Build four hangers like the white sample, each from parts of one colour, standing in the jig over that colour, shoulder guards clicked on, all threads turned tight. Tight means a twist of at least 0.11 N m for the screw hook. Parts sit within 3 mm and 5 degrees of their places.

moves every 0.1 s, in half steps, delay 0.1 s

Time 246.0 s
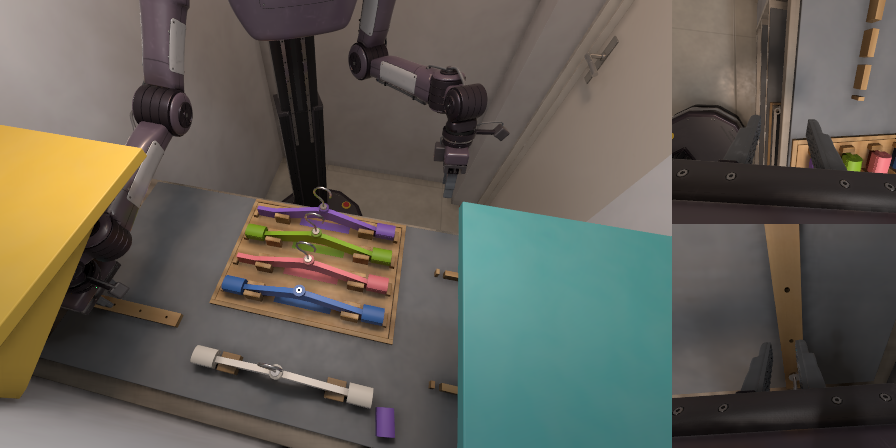C557 R370668310483598504478501403024e410599388 L572650374507596473477476406048e524616465

R467504505498500499500
R486500506
R497496503
hold
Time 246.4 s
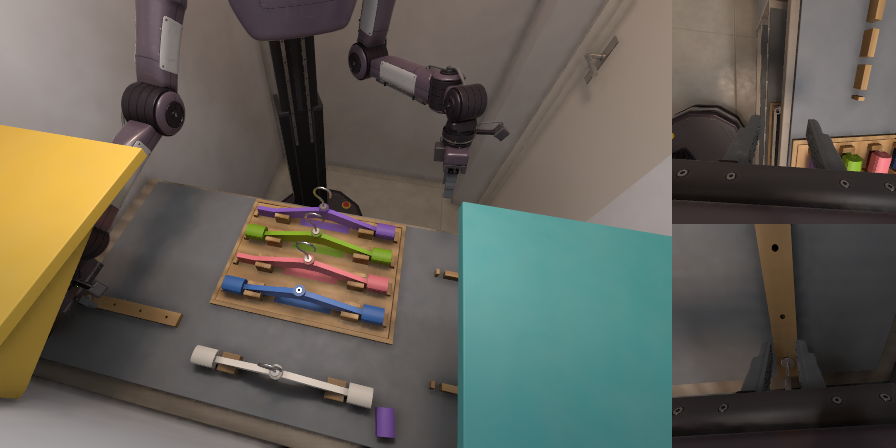C557 R364669311483599504478500402024e409598387 L572650374507596474477476406048e524616465

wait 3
R503496503
R505496504
hold
hold
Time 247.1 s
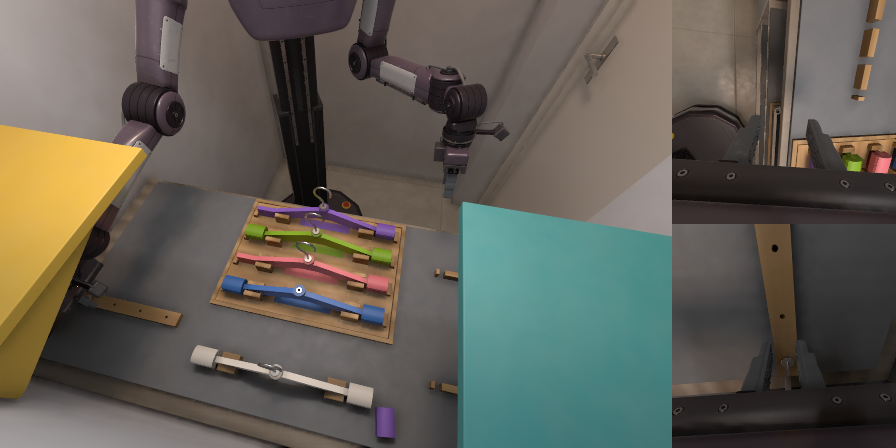C557 R364669311483599504478500403024e409598388 L572650374507596474477476406048e524616465

hold
R490502505500498500500
R479506506
R471508508
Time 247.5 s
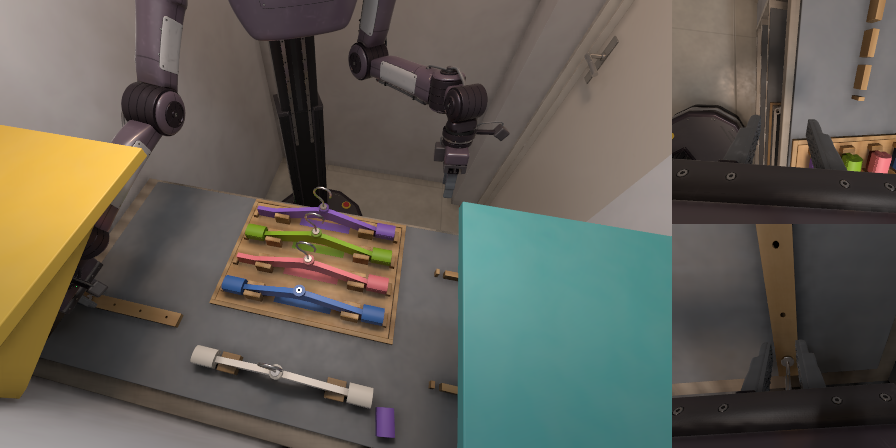C557 R362670311483599504479500402024e408598387 L572650374507596474477476406048e524616465

R464508510
R463506512
R466506511
R477504508
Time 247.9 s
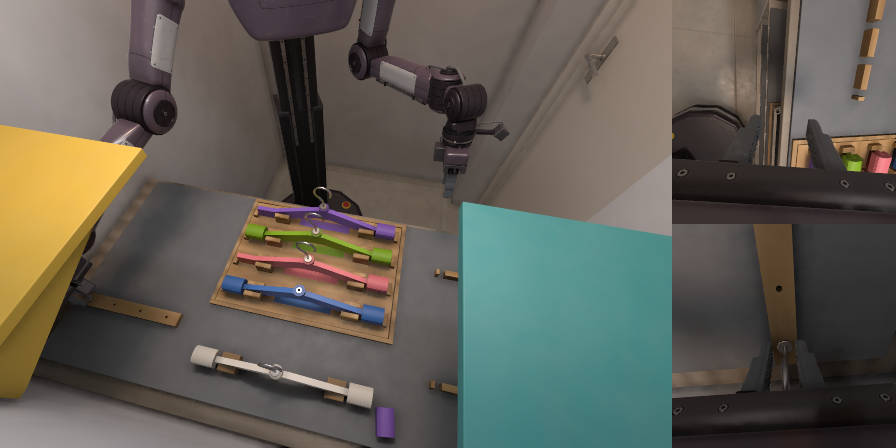C557 R355672313483599504479500402024e405596386 L572650374507596474477476406048e524616465

R488500507500498500476
R494498505
hold
hold
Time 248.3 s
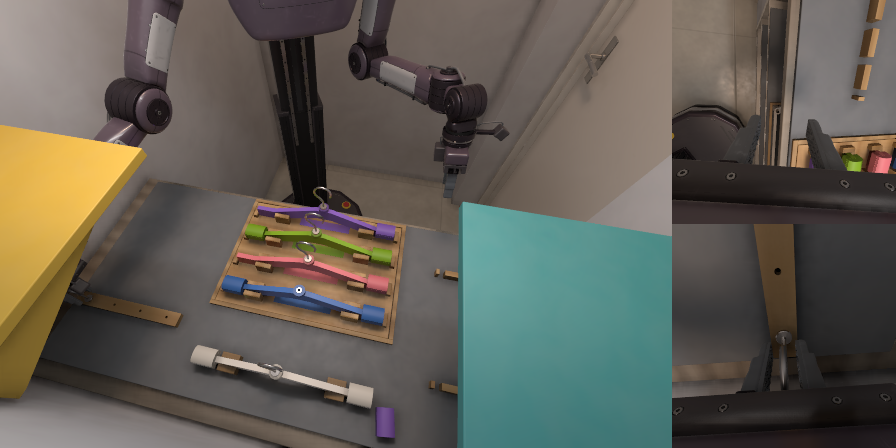C557 R352673313483599504480500402024e403595386 L572650374507596474477476406048e524616465

hold
hold
hold
hold
R503494503
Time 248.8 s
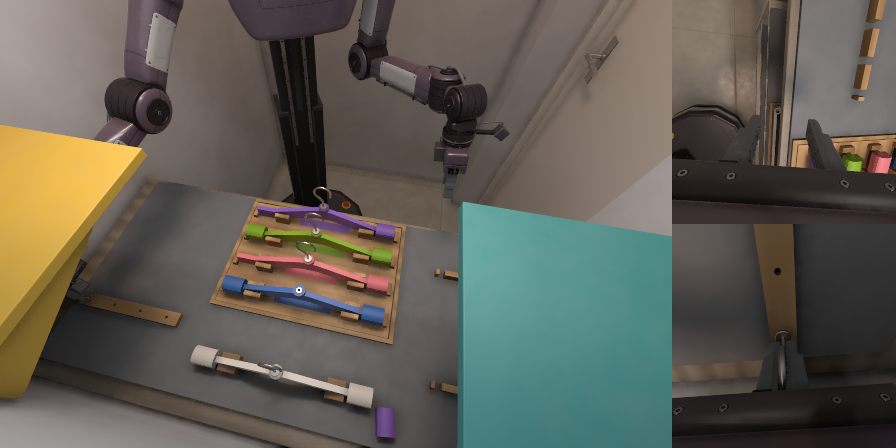C557 R352673313483599504479500402005e403595386 L572650374507596474477476406048e524616465

R503482503
R503470503
R515468504
R534472504
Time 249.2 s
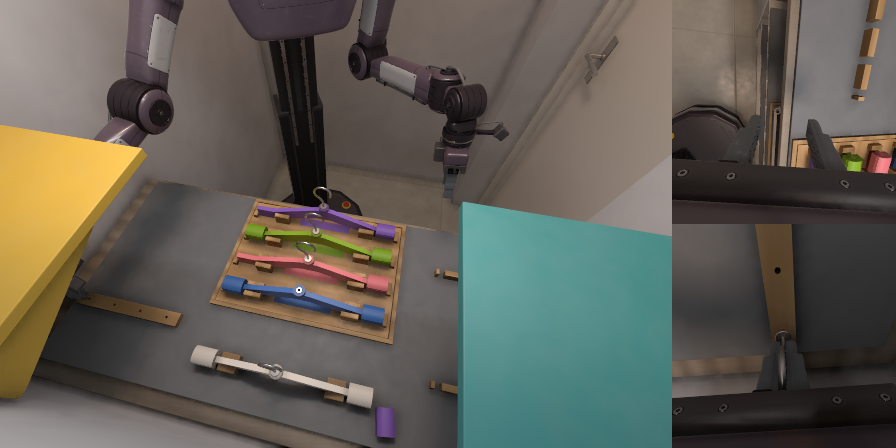C557 R352669313483599503479500402005e404596387 L572650374507596474477476406048e524616465

R564478502501502502500
R589486503
R608492502
R618494501502500501500
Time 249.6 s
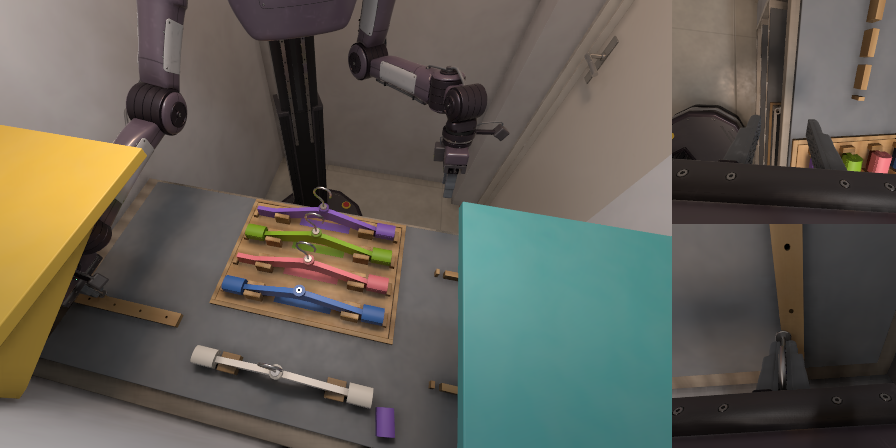C557 R371665313482598504479500402005e410602392 L572650374507596474477476406048e524616465

R623492500
R623488500
R621484500
R621480500
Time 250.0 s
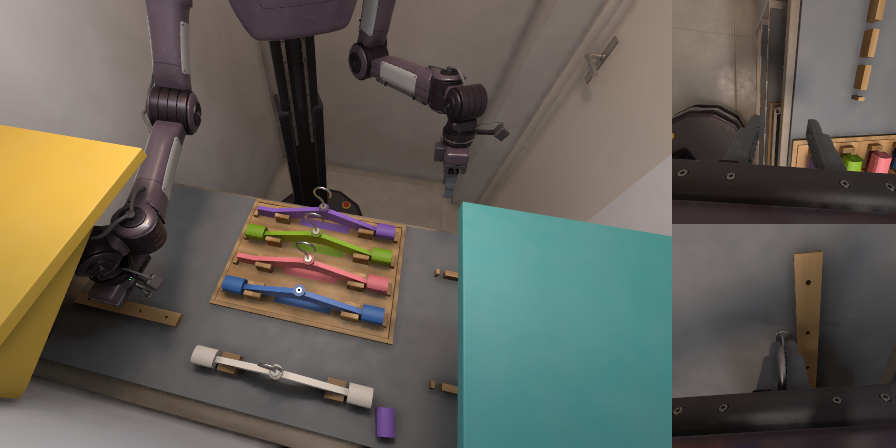C557 R399663313482598505479501402005e415605394 L572650374507596474477476406048e524616465

R621476498
R621476498e527494487
R621474498499500498500
R619472499499500496500
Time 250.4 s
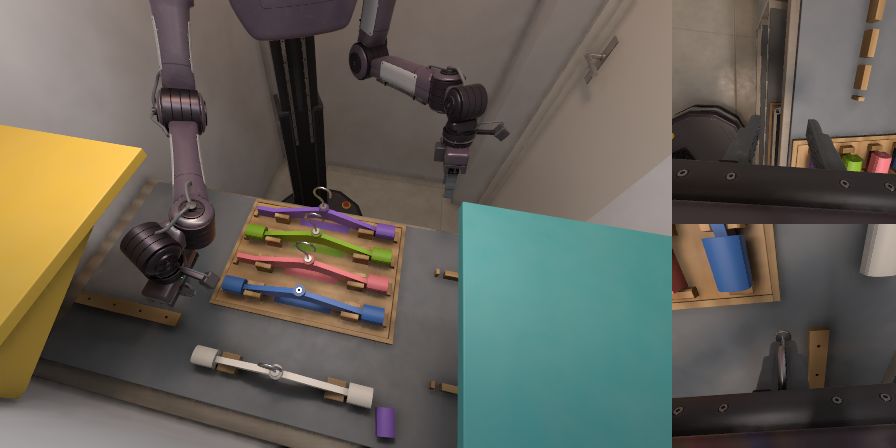C557 R426658312482598505479501402005e420604392 L572650374507596474477476406048e524616465

R620468497
R619468499
R616464501
R614462502
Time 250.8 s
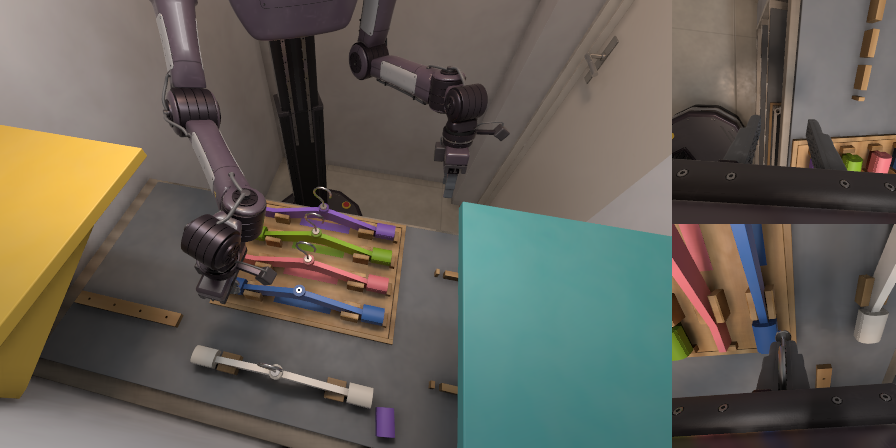C557 R449652311483598505479501402005e427601388 L572650374507596474477476406048e524616465

R607462504
R598466506498500499500
R582476505
R562488503
